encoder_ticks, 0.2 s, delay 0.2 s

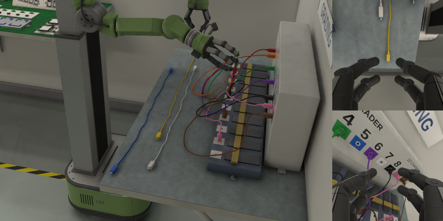R joints 0 -37 42 91 -34 -33 91, 565 -278 227, 91 -32 -26, -1 -65 76, 36, tips 19 -26 146, 18 26 147, -18 26 147, -18 -26 146. L joints -2 -35 55 94 61 -150 63, 369 188 152, 0 1 -100, -100 2 0, 28, tips 18 22 146, 18 -23 147, -18 -21 146, -18 21 146. Torso joints 833. Base. Camera 616 -1505 816, -18 81 -55, 97 23 2
2048,1626,2525,3079,1656,1677,3086,36,19,-26,146,18,26,147,-18,26,147,-18,-26,146,2021,1649,2671,3113,2740,346,2760,28,18,22,146,18,-23,147,-18,-21,146,-18,21,146,833,0,0,2048

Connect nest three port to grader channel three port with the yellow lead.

2065,1644,2607,3062,1954,1281,2790,36,19,-25,147,18,26,147,-18,26,146,-18,-26,146,2020,1664,2647,3129,2751,334,2771,28,18,22,147,18,-22,147,-18,-21,146,-18,21,147,834,0,0,2048
